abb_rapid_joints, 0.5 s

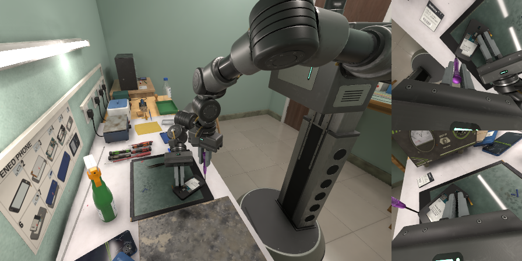R joints 66 -6 -113 35 -7 34 -113, 618 155 29, 5 86 -51, 100 -5 0, 8. L joints 102 15 -125 97 -57 8 36, 524 151 117, 0 0 -100, 71 -70 0, 16. Torso joints 739. Camera 636 651 521, -14 -87 -48, -99 16 0
T_ROB_R: MoveAbsJ [65.8,-6.3,-112.6,35.5,-6.7,34.1,-112.6], vmax, fine, tool0;
T_ROB_R: g_MoveTo 7.9;
T_ROB_L: MoveAbsJ [101.7,15.1,-124.9,97.3,-57.3,7.6,36.4], vmax, fine, tool0;
T_ROB_L: g_MoveTo 15.8;
Set_torso [739.0];

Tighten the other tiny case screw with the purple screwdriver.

T_ROB_R: MoveAbsJ [65.7,-6.6,-112.8,34.6,-7.0,34.4,-112.6], vmax, fine, tool0;
T_ROB_R: g_MoveTo 9.0;
T_ROB_L: MoveAbsJ [103.0,14.0,-127.8,97.5,-54.2,8.5,20.3], vmax, fine, tool0;
T_ROB_L: g_MoveTo 0.3;
